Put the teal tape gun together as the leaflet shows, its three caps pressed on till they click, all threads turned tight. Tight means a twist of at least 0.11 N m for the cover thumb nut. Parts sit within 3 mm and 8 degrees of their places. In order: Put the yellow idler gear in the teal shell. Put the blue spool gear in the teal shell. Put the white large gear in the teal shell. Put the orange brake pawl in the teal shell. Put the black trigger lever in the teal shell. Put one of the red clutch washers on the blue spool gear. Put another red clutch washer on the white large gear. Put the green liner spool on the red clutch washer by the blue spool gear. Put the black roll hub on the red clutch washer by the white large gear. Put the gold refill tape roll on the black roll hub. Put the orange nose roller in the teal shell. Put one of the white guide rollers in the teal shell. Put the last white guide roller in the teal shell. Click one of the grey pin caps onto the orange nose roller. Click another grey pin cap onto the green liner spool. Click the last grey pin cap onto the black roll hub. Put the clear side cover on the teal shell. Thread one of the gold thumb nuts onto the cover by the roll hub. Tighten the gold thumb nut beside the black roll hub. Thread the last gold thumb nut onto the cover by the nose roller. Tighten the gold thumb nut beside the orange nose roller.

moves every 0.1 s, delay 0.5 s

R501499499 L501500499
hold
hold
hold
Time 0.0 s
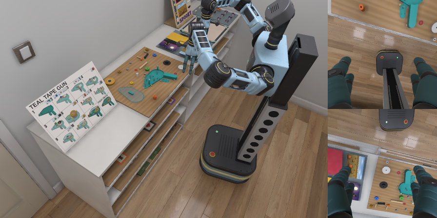C548 R570699587500600500470500405112t519434631i519566631m481566631r481434631e633656629 L546701516500600500530500595111t519566631i519434631m481434631r481566631e565658443

R501500500 L501499500
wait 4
Rt500501500i500499500m500499500r500501500 L502499498
Rt500512500i500488500m500488500r500512500 L503499492
L505498485
Rt500511499i500489499m500489499r500511499 L508496474
Rt500511499i500490499m500490499r500510499 L512495465
Rt500512500i500489500m500489500r500511500 L515493454
Rt500512500i500488500m500488500r500512500 L517492446
Rt500506500i500490500m500490500r500510500 L519491439
Rt500504500i500495500m500495500r500505500 L521491435
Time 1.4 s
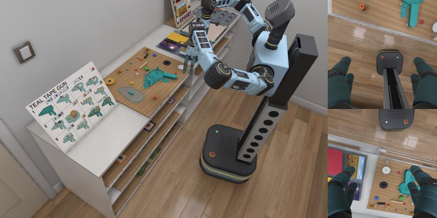C548 R570699587500600500470500405094t519445631i519556632m481556632r481444632e633656629 L546701514500600500530500595111t519566631i519434631m481434631r481566631e566658439

Ri500499500m500499500r500501500 L521491433
Rt500506500i500493500m500493500r500507500 L521491433
Rt500501500i500499500m500499500r500501500 L520491436
Rt500505500i500492500m500492500r500508500 L519492441
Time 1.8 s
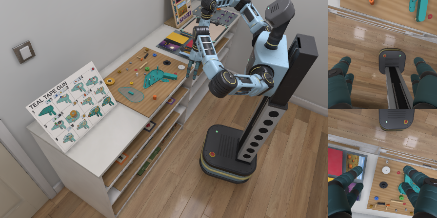C548 R570699587500600500470500405068t519459631i519543631m481543631r481457631e633656629 L551699498500600501530499595111t519566631i519434631m481434631r481566631e572661424

Rt500498500i500501500m500501500r500499500 L516493452
L513494462e528511482
L510495471e523504488
L507496478e519502491
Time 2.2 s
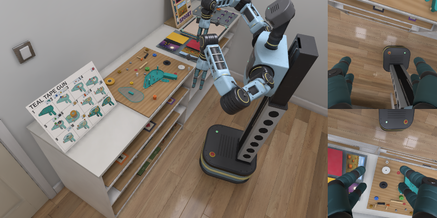C548 R570699587500600500470500405058t519464631i519538631m481538631r481462631e633656629 L557696476499600501530499595111t519566631i519434631m481434631r481566631e585669407

L506498485e516499493
hold
hold
hold
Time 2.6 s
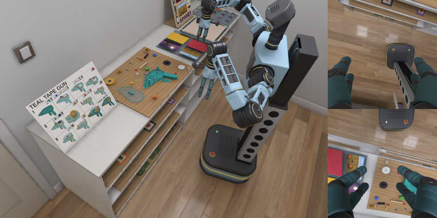C548 R570699586500600500470500405058t519463631i519537631m481537631r481463631e633656629 L562694460500600501530499595111t519566631i519434631m481434631r481566631e596674400

hold
hold
hold
hold
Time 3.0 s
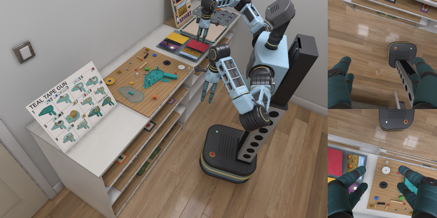C548 R570699587500600500470500405060t519462631i519538631m481538631r481462631e633656629 L564693455500600500530500595111t519566631i519434631m481434631r481566631e599674398

R502499500
R503499500 L502498501
hold
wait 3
B501501501
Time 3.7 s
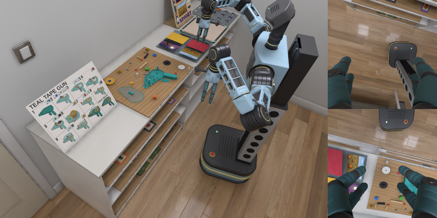C548 R570699586500600500470500405060t519462631i519538631m481538631r481462631e633656629 L564693455500600500530500595111t519566631i519434631m481434631r481566631e599673398

B506506504
B514513509
B523521514
B530527519
L497502497 B535533522
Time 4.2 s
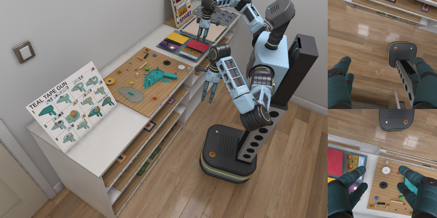C548 R570699586500600500470500405060t519462631i519538631m481538631r481462631e633656629 L564693455500600500530500595111t519566631i519434631m481434631r481566631e599673398

B540539526
B544543528
B547545531
B549547532
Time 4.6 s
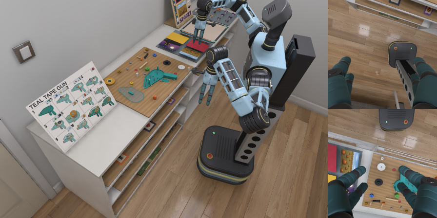C548 R557699578500600500474500404060t519462631i519538631m481538631r481462631e617656623 L556692447500600500526500596111t519566631i519434631m481434631r481566631e593673390

B549548532
B548546531
R502499500 B546544529
B543540527
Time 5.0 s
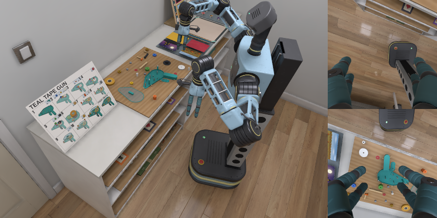C548 R529699557500600500482500402060t519462631i519538631m481538631r481462631e586656607 L538693426500600500518500598111t519566631i519434631m481434631r481566631e581673373

B538536524
B532530521
B525524517
B518517512
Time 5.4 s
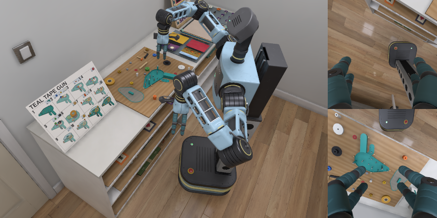C548 R500699531500600500491500400060t519462631i519538631m481538631r481462631e552656587 L521693402500600500509500600111t519566631i519434631m481434631r481566631e568673353

B511510507
hold
hold
hold
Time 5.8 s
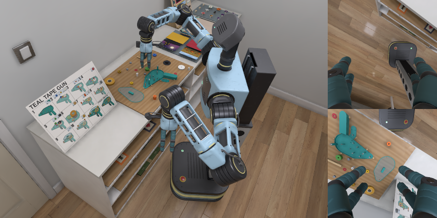C548 R481699512501600500497500400060t519462631i519538631m481538631r481462631e530656571 L511693384500600500503500600111t519566631i519434631m481434631r481566631e561673339

hold
hold
hold
hold
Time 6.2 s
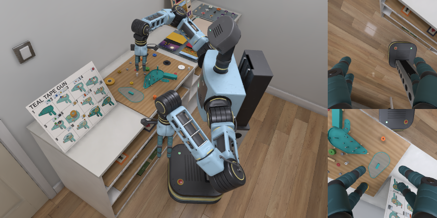C548 R478699509500600500499500400060t519462631i519538631m481538631r481462631e526657568 L509693381500600500501500600111t519566631i519434631m481434631r481566631e560673336

hold
hold
R502502502499500500500
R503510508498500499500e502513509
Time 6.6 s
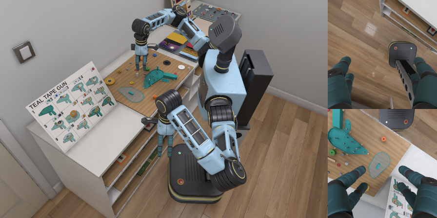C548 R478699509500600500499500400060t519462631i519538631m481538631r481462631e525656568 L509693381500600500501500600111t519566631i519434631m481434631r481566631e560673336

R506521517495499498500e507526519
R510534530493500498500e516541530
R516544542492501499500e529551538
R523551554494504500500e544553541
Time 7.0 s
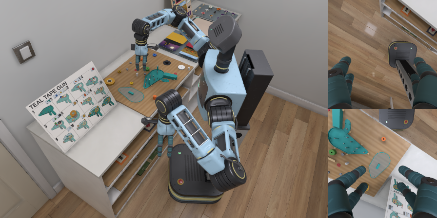C548 R478699509500600500499500400060t519462631i519538631m481538631r481462631e525657568 L509693381500600500501500600111t519566631i519434631m481434631r481566631e560673336

R530552562497506500500e557548539
R536548565502507501500e564536533
R538539562506507501500e565522525
R536529553509506501500
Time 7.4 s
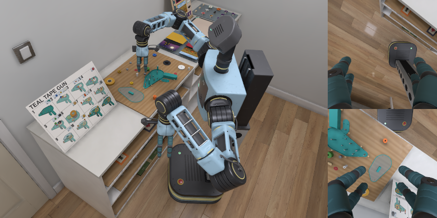C548 R480709517502600493499493400060t519462631i519538631m481538631r481462631e530668576 L509693381500600500501500600111t519566631i519434631m481434631r481566631e560673336

R529519540509505500500
R519510524
R509504511504501499500
hold
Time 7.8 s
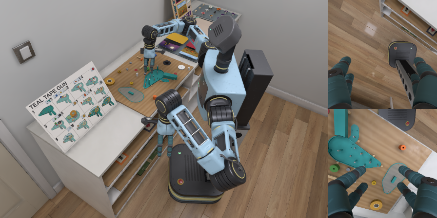C548 R491725537500600492492492401060t519462631i519538631m481538631r481462631e551682588 L509693382500600500501500600111t519566631i519434631m481434631r481566631e560673336

hold
hold
R494497499500501500500t500505500i500495500m500495500r500505500
R486495498500503500500t500512500i500488500m500488500r500512500
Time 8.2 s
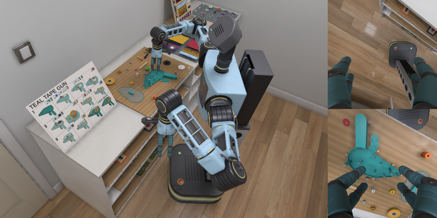C548 R499730548500600499487499401060t519462631i519538631m481538631r481462631e562683590 L509693381500600500501500600111t519566631i519434631m481434631r481566631e560673336

R473496496500505500500t500512500i500488500m500488500r500512500
R462498494500506501500t500512500i500488500m500488500r500512500
R450502493500508501500t500512500i500488500m500488500r500512500
R441506492500510501500t500504499i500493498m500493498r500507498
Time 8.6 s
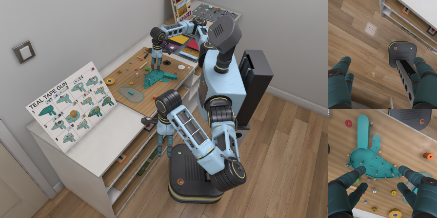C548 R498730548500600500487500401058t519463631i519537631m481537631r481463631e562683590 L509693381500600500501500600111t519566631i519434631m481434631r481566631e560673336

R435514491500511501500t500512496i500480493m500480493r500520493
R434521491500511501500t500503499i500495499m500495499r500505499
R439530491500510501500t500511497i500485495m500485495r500515495
R447536492500509501500t500498502i500505503m500505503r500495503e458509471
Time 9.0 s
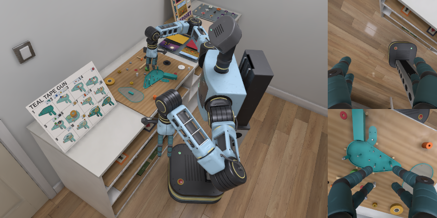C548 R487730547501600500481500402028t519479631i519523631m481523631r481477631e550683588 L509693381500600500501500600111t519566631i519434631m481434631r481566631e560673336

R462540494501507502500t500503500i500495499m500495499r500505499
R475538497t500495502i500508503m500508503r500492503
R487531499501502502500i500506502m500506502r500494502
R495524500
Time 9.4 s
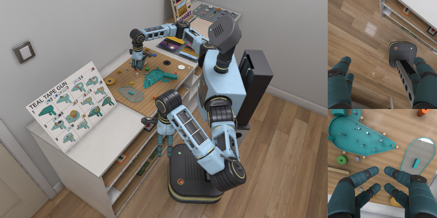C548 R465736544501600499469500405007t519487629i519510628m481510628r481490628e532686580 L509693381500600500501500600111t519566631i519434631m481434631r481566631e560673336

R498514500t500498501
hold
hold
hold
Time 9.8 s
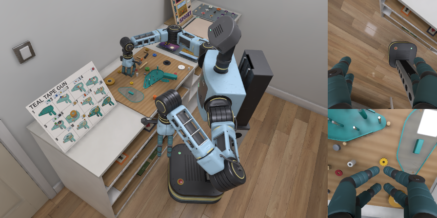C548 R454748542501600500463500407011t519485630i519513630m481513630r481487630e524689573 L509693381500600500501500600111t519566631i519434631m481434631r481566631e560673336

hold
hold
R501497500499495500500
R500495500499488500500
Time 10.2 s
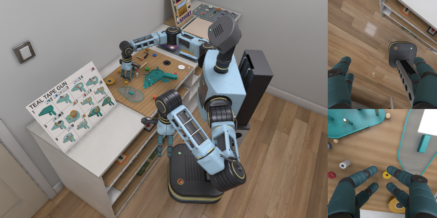C548 R453752542500600500463500407016t519483631i519516631m481516631r481484631e523691573 L509693381500600500501500600111t519566631i519434631m481434631r481566631e560673336

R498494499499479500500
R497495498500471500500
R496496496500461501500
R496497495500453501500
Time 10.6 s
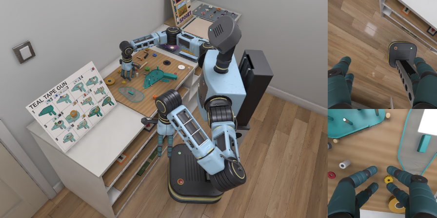C548 R453752542500600500464500407016t519483631i519516631m481516631r481484631e524691573 L509693381500600500501500600111t519566631i519434631m481434631r481566631e560673336

R495497495500447501500
R495498495500444500500
R494499495501442500500
R494499495500441501500
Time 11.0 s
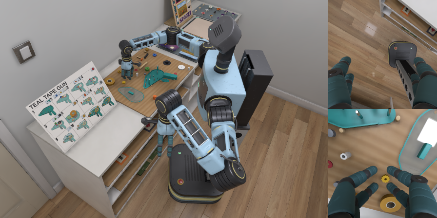C548 R452750542500600499494499400016t519483631i519516631m481516631r481484631e523690572 L509693381500600500501500600111t519566631i519434631m481434631r481566631e560673336

R494500495500441501500
R494500495500442501500
R495501495500445501500
R495502496500449501500e493498493
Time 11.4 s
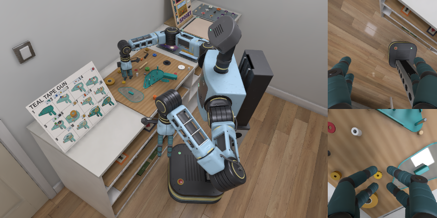C548 R450750540500600499554499416016t519483631i519516631m481516631r481484631e521690570 L509693381500600500501500600111t519566631i519434631m481434631r481566631e560673336

R496503496500456500500e494498493
R497503497501463500500
R498503498501473500500
R499503499500481501500
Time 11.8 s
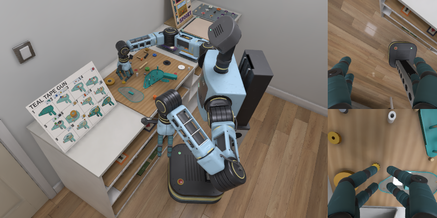C548 R448750538500600499595500468016t519483631i519516631m481516631r481484631e519690568 L509693381500600500501500600111t519566631i519434631m481434631r481566631e560673336

hold
R500501500
R501500500500499500500
R501500500
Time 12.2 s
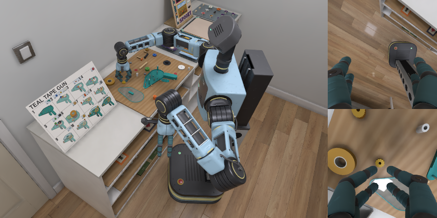C548 R446751537500600500599500513016t519483631i519516631m481516631r481484631e517690566 L509693381500600500501500600111t519566631i519434631m481434631r481566631e560673336

hold
hold
R501507500
R501515499
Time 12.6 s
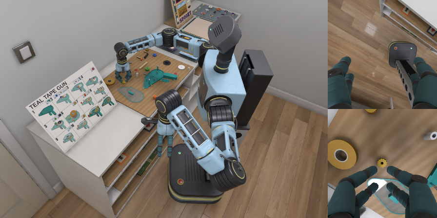C548 R446752537500600500598500522016t519483631i519516631m481516631r481484631e517690566 L509693381500600500501500600111t519566631i519434631m481434631r481566631e560673336

R501519499
R501519500
R501514500
R501509500
R501505500
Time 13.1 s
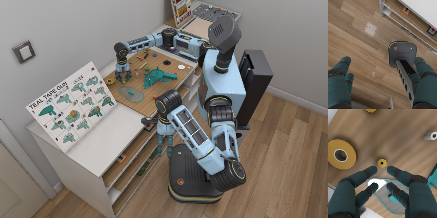C548 R446753537500600500598500522016t519483631i519516631m481516631r481484631e517691566 L509693381500600500501500600111t519566631i519434631m481434631r481566631e560673336

hold
hold
Rt500505500i500496501m500496501r500504501
hold
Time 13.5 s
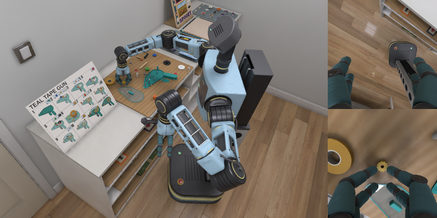C548 R446759537500600500598500522016t519483631i519516631m481516631r481484631e517693565 L509693381500600500501500600111t519566631i519434631m481434631r481566631e560673336

Rt500501500i500501500m500495500r500505500
Rm500494500r500506500
Rm500494500r500506500
Rt500499500m500495500r500505500
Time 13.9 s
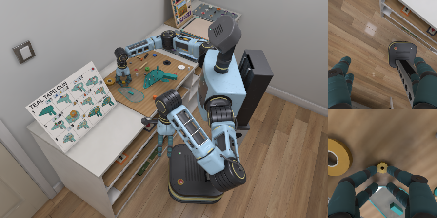C548 R446760537500600500598500522015t519484631i519515631m481515631r481485631e516693565 L509693381500600500501500600111t519566631i519434631m481434631r481566631e560673336

Rt500502499i500498499m500498499r500502499
Rt500506498i500492498m500494497r500506497
Ri500491497m500493496r500507496
Rt500505498m500493496r500507496
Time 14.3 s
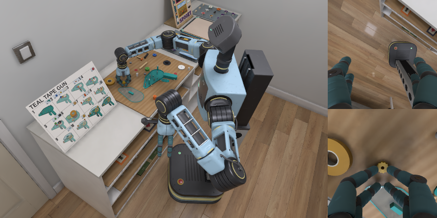C548 R446760537500600500598500522015t519485631i519516631m481509631r481491631e516693565 L509693381500600500501500600111t519566631i519434631m481434631r481566631e560673336

Rt500504499i500493498m500492496r500508496
Rm500491496r500509496
Rt500505498i500492497
Rt500506498i500490496m500489495r500511495
Rt500507497i500489495m500487494r500513494
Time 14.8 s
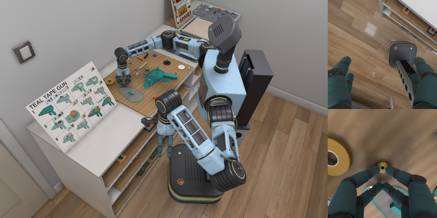C548 R446760536500600500598500522006t519489630i519511630m481506630r481494630e516693565 L509693381500600500501500600111t519566631i519434631m481434631r481566631e560673336

R502497501500501500500t500508496i500487494m500486493r500514493
R504490502500503500500
R509483505500508500500
R516478509500516500500t500508497
R525477513500525500500
R533479517500533500500
R539483521500539500500
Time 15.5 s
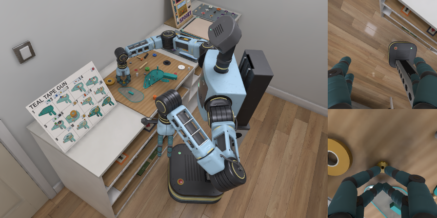C548 R446759537500600500598500521006t519490630i519511630m481506630r481494630e517693565 L509693381500600500501500600111t519566631i519434631m481434631r481566631e560673336

R542486523500543500500
R544489524500546499500
R545492524499547499500
R545495524499547499500
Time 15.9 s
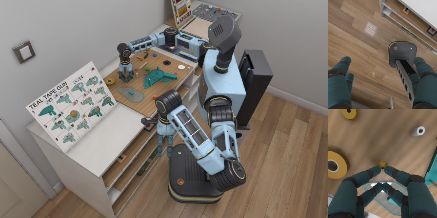C548 R453752540499600500600501496006t519490630i519511630m481506630r481494630e523690572 L509693381500600500501500600111t519566631i519434631m481434631r481566631e560673336

R545497524499547499500
R544499523500546499500
R543501522500545499500
R536507519500538499500
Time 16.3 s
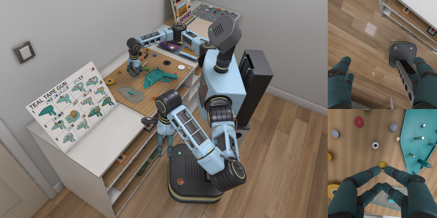C548 R467748548499600500585501448006t519490630i519511630m481506630r481494630e536688582 L509693381500600500501500600111t519566631i519434631m481434631r481566631e560673336

R526516514500527499500
R516522508500516499500
R508522504
R504516501
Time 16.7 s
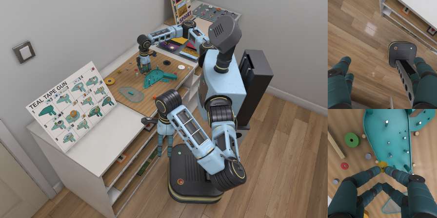C548 R482747556499600500547501412006t519490630i519511630m481506630r481494630e551686588 L509693381500600500501500600111t519566631i519434631m481434631r481566631e560673336

hold
R501503500
hold
hold
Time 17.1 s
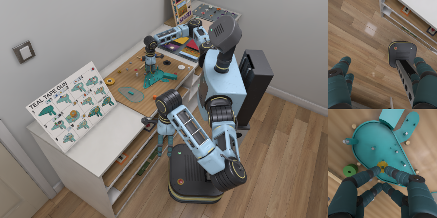C548 R488753559500600500523500403006t519490630i519511630m481506630r481494630e557686590 L509693381500600500501500600111t519566631i519434631m481434631r481566631e560673336

hold
hold
hold
hold
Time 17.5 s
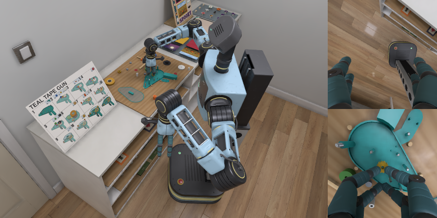C548 R489756559500600500523500403006t519490630i519511630m481506630r481494630e557686590 L509693381500600500501500600111t519566631i519434631m481434631r481566631e560673336

R500499499
hold
hold
R501500500
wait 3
R502499499
R502501499
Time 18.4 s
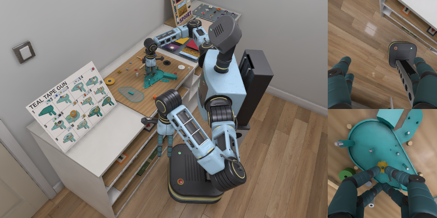C548 R488756559500600500523500403006t519490630i519511630m481506630r481494630e557686590 L509693381500600500501500600111t519566631i519434631m481434631r481566631e560673336

R502503500
R501505500
R501506500
R501506500
R501507500
R501505500
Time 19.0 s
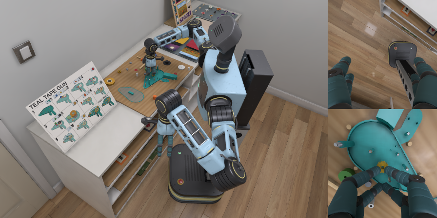C548 R489756559500600500523500403006t519490630i519511630m481506630r481494630e557686590 L509693381500600500501500600111t519566631i519434631m481434631r481566631e560673336

R501503500
hold
hold
R501500500499500501500
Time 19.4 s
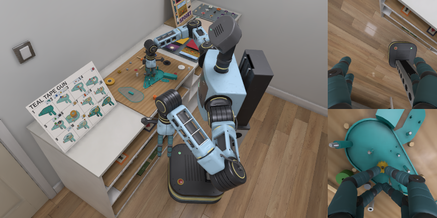C548 R489758559500600500523500403006t519490630i519511630m481506630r481494630e557687589 L509693381500600500501500600111t519566631i519434631m481434631r481566631e560673336

Rt500505498i500491497m500492496r500508496
Rt500499500i500498499m500501499r500499499
Rt500496501i500503501m500508501r500492501
Rt500496501i500504501m500508501r500492501
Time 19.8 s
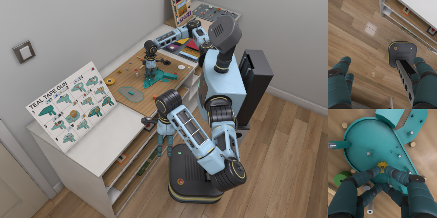C548 R489759559500600500523500403006t519490630i519511630m481506630r481494630e557687589 L509693381500600500501500600111t519566631i519434631m481434631r481566631e560673336

Rt500495501
Rt500496501i500504501
Rt500498500i500503501
R501499500t500501500i500503501m500501500r500499500
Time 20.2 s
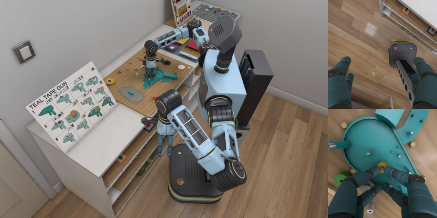C548 R489759559499600500523500403006t519489630i519511630m481508630r481492630e557687590 L509693381500600500501500600111t519566631i519434631m481434631r481566631e560673336

Ri500502501
R501498500
R501491500i500501501
R500482501501500499500i500499500
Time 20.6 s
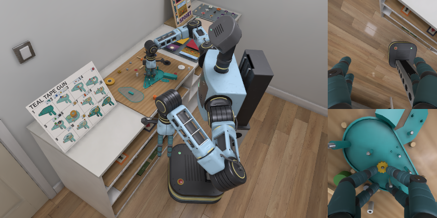C548 R489759559500600500523500403015t519484631i519515631m481514631r481486631e557687590 L509693381500600500501500600111t519566631i519434631m481434631r481566631e560673336

R501473506501498499500
R501469515500495499500t500494500i500504499m500506500r500494500
R502474533500489500500
R503484552500483500500
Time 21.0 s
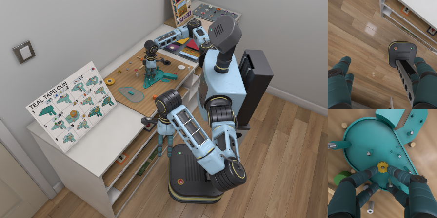C548 R489758559500600500523500403015t519485631i519517632m481515631r481485631e557687590 L509693381500600500501500600111t519566631i519434631m481434631r481566631e560673336

R503492565500479500500i500502500
R504497571500476500500
R504499573500476500500
R504501573501476500500
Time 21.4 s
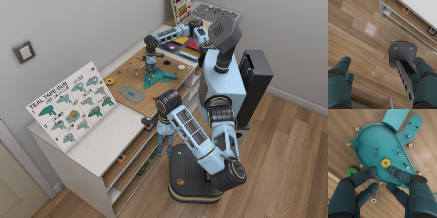C548 R489749564500600500528500404021t519481631i519519631m481518631r481482631e560685590 L509693381500600500501500600111t519566631i519434631m481434631r481566631e560673336

R504503571501476501500
R503505568501477501500
R503506560501480501500
R503507549502484500500
